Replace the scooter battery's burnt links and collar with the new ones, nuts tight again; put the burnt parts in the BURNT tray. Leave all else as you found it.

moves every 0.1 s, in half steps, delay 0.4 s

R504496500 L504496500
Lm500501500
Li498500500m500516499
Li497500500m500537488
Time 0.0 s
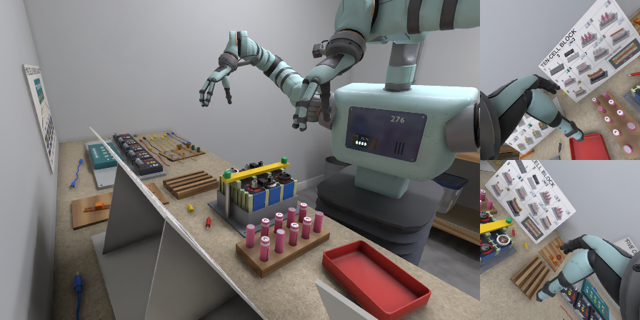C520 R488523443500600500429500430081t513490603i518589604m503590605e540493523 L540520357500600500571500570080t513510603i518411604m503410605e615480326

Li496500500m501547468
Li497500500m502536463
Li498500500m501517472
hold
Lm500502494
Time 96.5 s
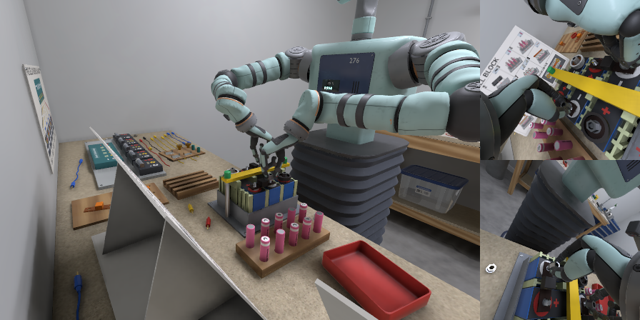C520 R523563424500600500598500519001t512530604i513550605m505538553e492509488 L527564395500600500596500527001t513470604i513450605m505462553e602514347

R478486543500554500500 L548486490500550500500
R472492551500558500500 L560494486500554498500
R468496557500558500500 L567496482500556498500
R468498561500558500500 L571498481500556500500
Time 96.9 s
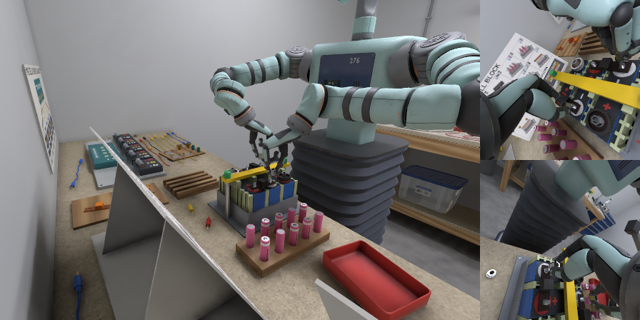C520 R522559426500600500600500507001t512530604i513551605m505538553e490507492 L529559394500600499599500517001t513470604i513450605m505462553e605510345

R468498561500558500500 L571498481500556500500
R470502557500558500500 L571498481502556498500
R472508551500558500500 L571498479502554498500
R475534541500544500500 L565504480500554498500
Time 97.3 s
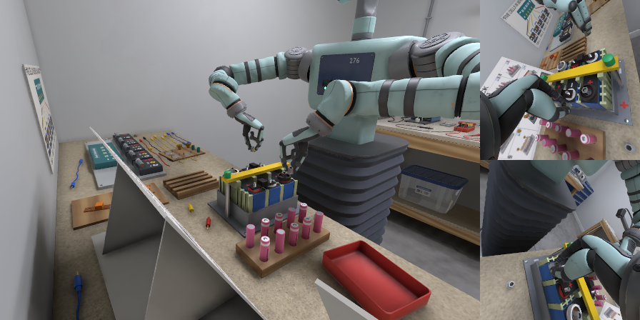C520 R516557437499600500593501465001t512530604i513551605m505538553e488505514 L541557391500600499597500477001t513470604i513450605m505462553e621503339

R481568533500526500500 L559514484500554498500
R491596518500512500500 L546544488502540498500
R496610506 L530578491502518498500
R500598502 L518600495500506498500
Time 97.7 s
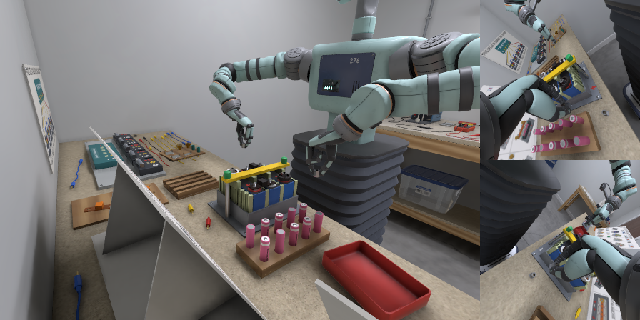C520 R509558449499600500568500427001t512530604i513551605m505538553e492501536 L557557387499600499579500439001t513470604i513450605m505462553e636493338

R502578502 L508604498t502486495i503516493
R504550502 L504590500
R504524502 L504570502
R502510502 L504546502
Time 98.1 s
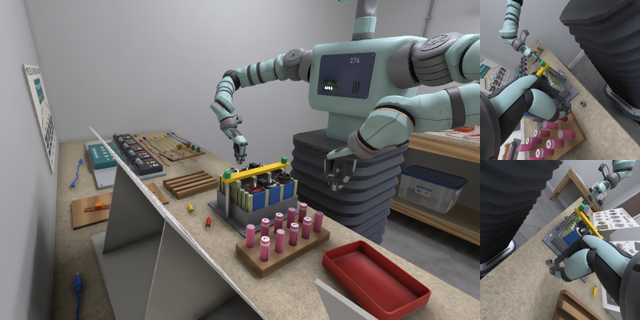C520 R506578454500600500558500419001t512530604i513551605m505538552e496511539 L567567384500600500559500419001t513470604i513450605m505462553e641497338

R500504500t503512496i502489496 L502524502
Rt501505499i501495499 L500510502
R502498500t500499500i500501500 L500504502t500487495i502513495
R502498500500502500500 Lt500495498i501505498
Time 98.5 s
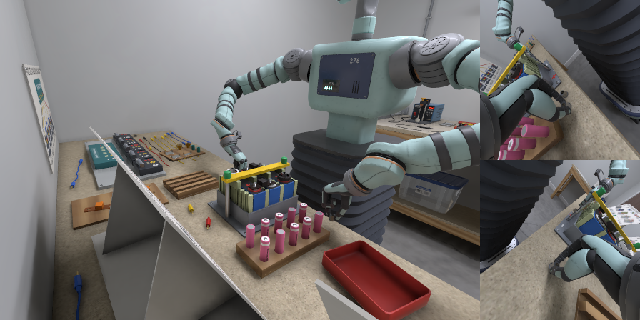C520 R506591454500600500559500419001t512530604i513551605m505538552e498519538 L568588383500600500558500418002t513471604i513451605m505462553e639510340

Rt500498500i500502500 L502498500t500501500i500499500
Rt500498500i500502500 Li500499500
Rt500495500i500504500 L502498500500502500500t501501500i500498500
R502494502t500494500i500505500m500500502 Lt500502500i500498500
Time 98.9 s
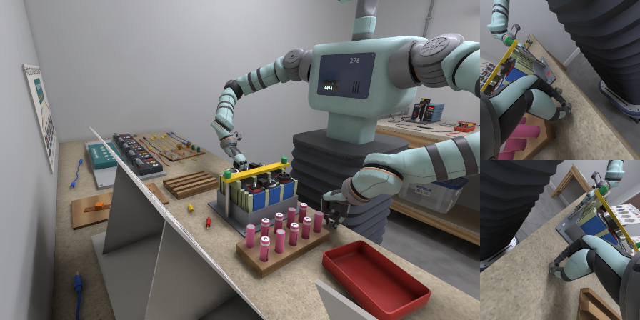C520 R506592454500600500559500419003t513529604i513551605m505538552e498519537 L568592383500600500558500419002t513471604i513451605m505462553e638512341

R502490502t500494500i499503500m500498506 L500496502500498500500t500505500i500496500
R500484500m500499507 L502494502t500507500i500494500m500499503
R500478500i500501500m500499506 L502490502t500505500m500501505
R502462502m500500504 L502486502m500500505
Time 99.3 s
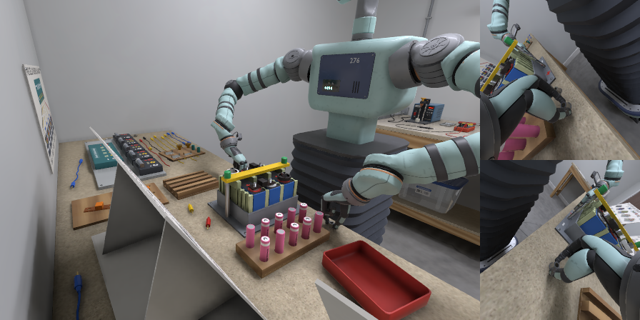C520 R506592454500600500558500419007t512527604i513554605m505538552e498520537 L568592383500600500557500418005t513473604i513449605m505462553e638512341

R502440502m500500502 L502480502m500500505
R502414500m500500502 L500462500m500500502
R502394500e484430509 L500440500m500500502
R502384500e488430508 L502416502m500500502
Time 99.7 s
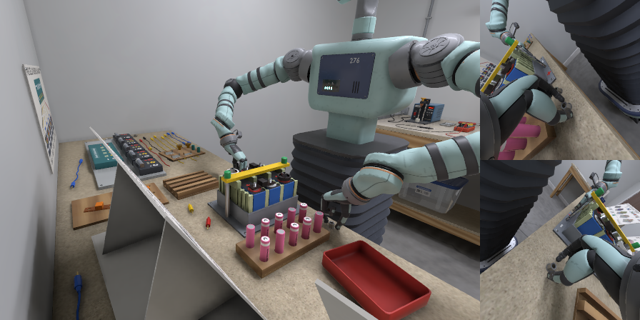C520 R506589454500600500558500419013t512521604i513558605m505536559e497518538 L568591383500600500558499419013t513478604i513443605m505462555e638512341

R502386502m500501501e494436508 L500394502
R502402502 L488388512
R502426502 L471396525m500501501
R502458500 L441428540
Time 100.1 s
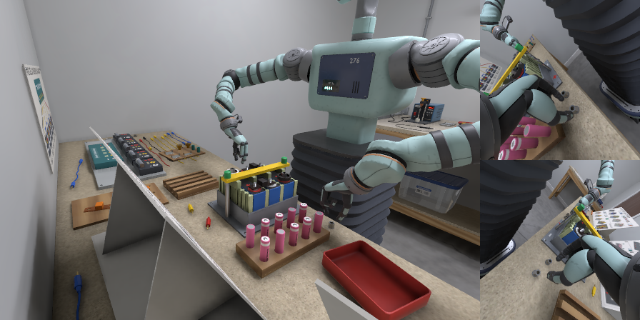C520 R506571454499600500558501419014t512521604i513558605m505536562e495506540 L568583383500600499558499419014t513479604i513442605m505462559e640507340

R500486500 L416468555
L404490564m500500501
L404500566
L428512551
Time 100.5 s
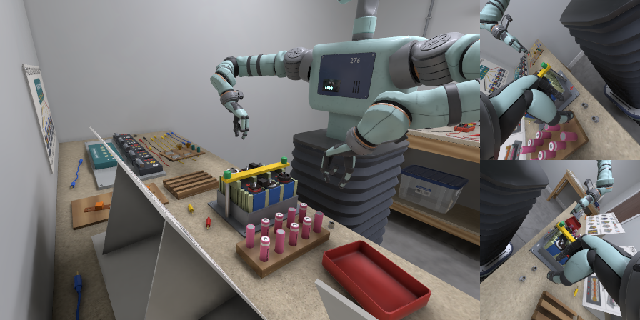C520 R506550454499600500558501418014t512521604i513558605m505537563e494494543 L564560386500600499558499419014t513479604i513442605m505463561e639494338

L459522532
L483518517
R506496500
L502500500
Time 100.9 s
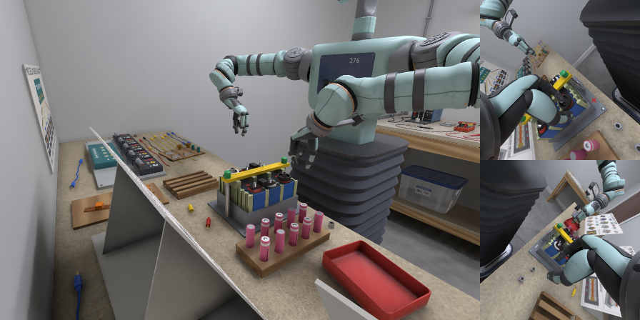C520 R506549453500600500558501419014t512521604i513558605m505537563e494493542 L544557399501600500558499419014t513479604i513442605m505463562e615498340

hold
hold
hold
hold
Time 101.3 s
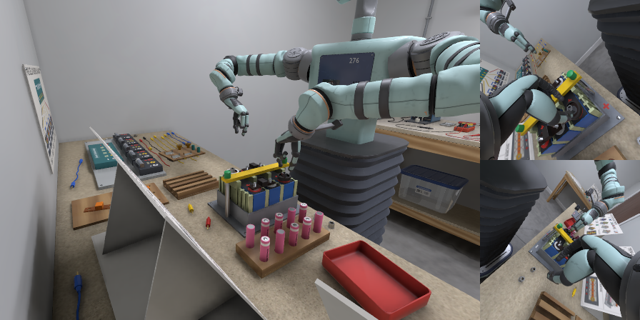C520 R506549454500600500558500419014t512521604i513558605m505537563e494493543 L538560403501600500558499419014t513479604i513442605m505463562e608502342

Le504526504
Le514560509
Le517582517
Le517588525
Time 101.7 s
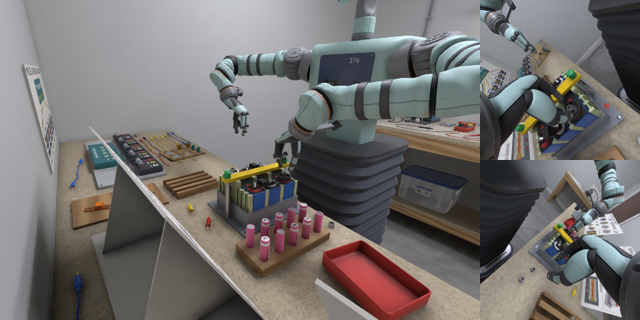C520 R506549454500600500558500419014t512521604i513558605m505537563e494493543 L538561403500600500558499419014t513479604i513442605m505463562e608502342

Le513588534
L502498502e510586542
Le506584548
L502498500e501558536
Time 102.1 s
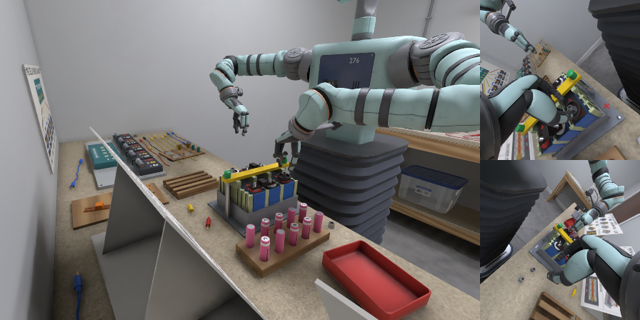C520 R506549454500600500558500419014t512521604i513558605m505537563e494493543 L538560403500600500558499419014t513479604i513442605m505463562e611513344

Le499524516
hold
hold
hold
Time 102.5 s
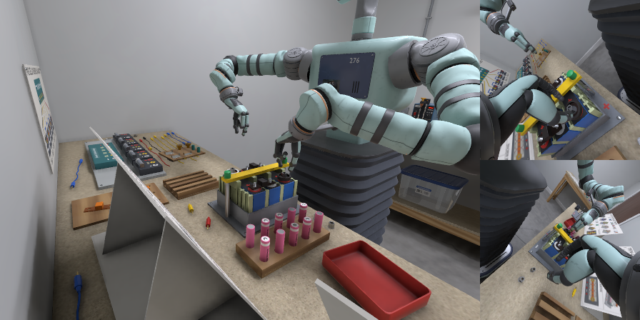C520 R506549454500600500558500419014t512521604i513558605m505537563e494493543 L538560403500600500558500419014t513479604i513442605m505463562e613533353

L502500500500504500500
L502504500500506502500t500498500i500501500
L502510500500508502500
L502514500500508500500t500493499i500507499m500500498
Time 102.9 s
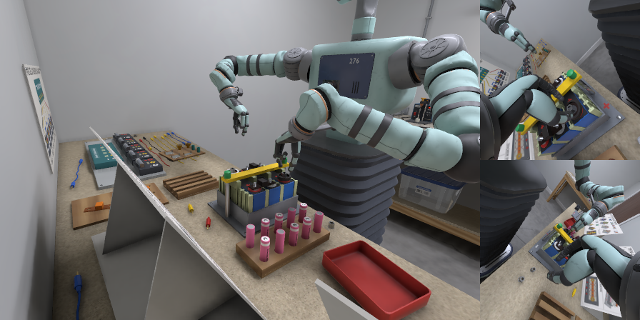C520 R506549454500600500558500419014t512521604i513558605m505537563e494493543 L538561403500600500558499419014t513479604i513442605m505463562e613536355

L504512500500506500500t500501500i499500500m500501500
L504510500500506500500t500495499i500504499m500500499
Lt500502501i500499501m500500501
L502500502500502500500t500496499i501504499m500499500
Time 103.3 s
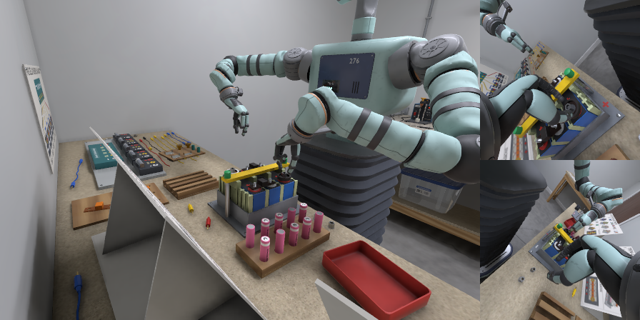C520 R506549454500600500558500419014t512521604i513558605m505537563e494493543 L538563403500600500554500416012t513478604i513443605m505463562e614536355

L502498500500502500500t500491498i501509498m500500498
L502498500t500489497i501510497m500500497
Lt501488496i501512496
Lm500500497
